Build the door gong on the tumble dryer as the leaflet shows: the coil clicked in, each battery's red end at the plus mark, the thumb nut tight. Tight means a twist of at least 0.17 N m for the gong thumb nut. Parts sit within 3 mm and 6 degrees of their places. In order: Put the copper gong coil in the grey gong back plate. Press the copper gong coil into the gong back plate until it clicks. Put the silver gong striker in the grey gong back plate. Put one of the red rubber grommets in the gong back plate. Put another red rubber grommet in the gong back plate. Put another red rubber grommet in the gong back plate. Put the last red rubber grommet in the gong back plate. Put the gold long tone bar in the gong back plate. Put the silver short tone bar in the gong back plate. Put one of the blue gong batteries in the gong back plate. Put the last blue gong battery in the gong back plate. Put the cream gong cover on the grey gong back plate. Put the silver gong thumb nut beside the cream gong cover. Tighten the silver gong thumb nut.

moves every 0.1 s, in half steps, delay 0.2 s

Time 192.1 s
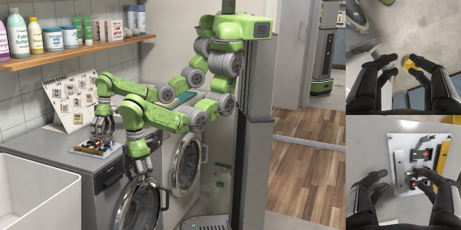C520 R415666651493598483461481410065t518460644i518541645m482541645r482459645e489626690 L470655525505600494563492423024t518520647i518480647m482480646r482520646e518620579

hold
hold
R505488509500498500500t500508500i500494500m500495500r500506500
R506480519500492500500t500512500i500488500m500489500r500512500
R509482545500480498500t500511500i500488500m500489500r500511500
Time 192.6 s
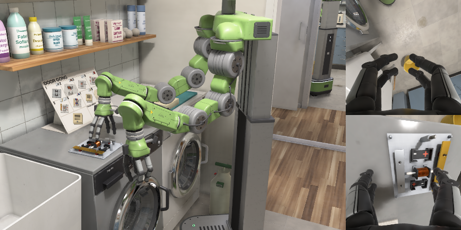C520 R415666651493598483461481410126t518426647i518573647m482573647r482426647e489626690 L470655525505600494563492423024t518520647i518480647m482480646r482520646e518620579

R515490570500468496500t500508499i500489499m500490499r500511499
R520492591501456494500t500505499i500489499m500490499r500511499
R523492603503450492500t500505500i500488500m500489500r500511500
R522492609503446492500t500505500i500487500m500488500r500512500
R523492607505446492500t500507500i500487500m500488500r500513500
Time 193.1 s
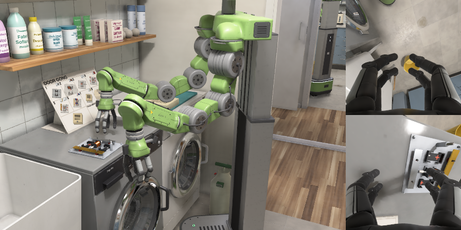C520 R418663664499598482481482403099t518441647i518556646m482558647r482443647e490625696 L470655525505600494563492423024t518520647i518480647m482480646r482520646e518620579

R523492607505446492500t500508500i500488500m500488500r500512500
R525492607507446495500t500509500i500495500m500490500r500505500
R524494609507446495500t500509500i500496500m500495500r500505500
R524494609507446495500t500509500m500496500
R525494607507448495500t500504500i500499500m500499500r500501500
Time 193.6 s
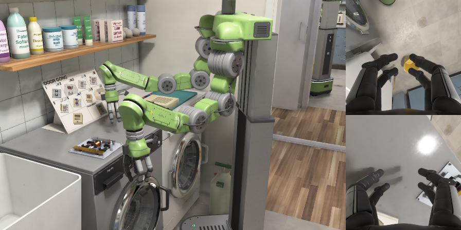C520 R424661693511599488529485405072t518452647i518539646m482541647r482460646e492617707 L470655525505600494563492423024t518520647i518480647m482480646r482520646e518620579

R525496607508448497500t500507499i500484498m500484498r500516498
R524496609508446497500t500502500i500499500m500499500r500501500
R526498609508446497500t500507499i500492499m500492499r500508499
R527498607508446499500t500501500i500507501m500507501r500494501
R527498607510446499500
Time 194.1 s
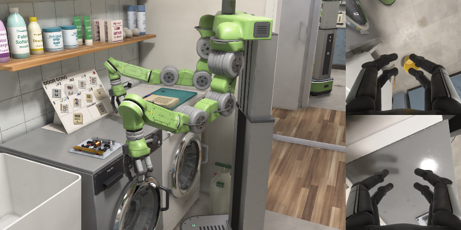C520 R430660719517599499566488426054t518461646i518532646m482532646r482468646e496608715 L470655525505600494563492423024t518520647i518480647m482480646r482520646e518620579

R527498607510448499500
R527498607508448501500
R525498607508448501500e523514525
R525498607508446501500
R527498607508446503500
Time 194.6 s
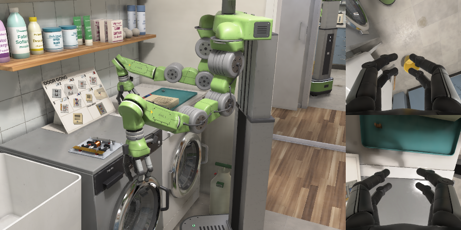C520 R437659750514598514595491469057t518463646i518537647m482537647r482464647e502607722 L470655525505600494563492423024t518520647i518480647m482480646r482520646e518620579

R527498605508448505500
R527502605508448505500
R527500607508448505500
R527502607508448505500
R527502607505448507500
